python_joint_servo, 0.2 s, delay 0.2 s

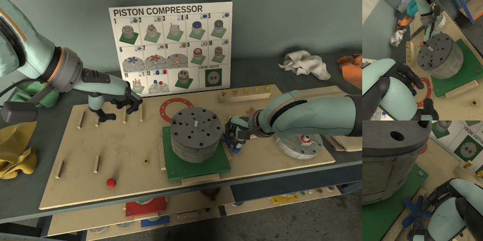R joints 93 76 -87 129 78 -62 97, 466 -152 34, -21 18 -96, 97 17 -18, 9, tips 14 24 91, 15 52 92, 5 38 54. L joints 83 74 -42 128 121 -81 35, 430 114 197, 0 0 -100, -44 90 0, 10, tips 15 -23 91, 14 -55 92, 5 -36 62. Torso joints 155. Base. Head -1 37. Camera 206 -1 460, 63 -1 -78, -2 -100 0
right.servo_j([1.618, 1.332, -1.527, 2.251, 1.363, -1.074, 1.689])
right.gripper.move(0.009)
right.move_thumb(0.014, 0.024, 0.091)
right.move_index(0.015, 0.052, 0.092)
right.move_middle(0.005, 0.038, 0.054)
left.servo_j([1.451, 1.292, -0.730, 2.235, 2.114, -1.415, 0.618])
left.gripper.move(0.010)
left.move_thumb(0.015, -0.023, 0.091)
left.move_index(0.014, -0.055, 0.092)
left.move_middle(0.005, -0.036, 0.062)
torso.move(0.155)
base.move(0.000, 0.000, 0.000)
head.move(-0.017, 0.646)

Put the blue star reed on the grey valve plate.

right.servo_j([1.682, 1.363, -1.509, 2.255, 1.478, -1.093, 1.588])
right.gripper.move(0.005)
right.move_thumb(0.014, 0.025, 0.089)
right.move_index(0.016, 0.048, 0.090)
left.servo_j([1.451, 1.292, -0.730, 2.236, 2.114, -1.414, 0.618])
left.move_thumb(0.014, -0.023, 0.091)
left.move_index(0.014, -0.056, 0.092)
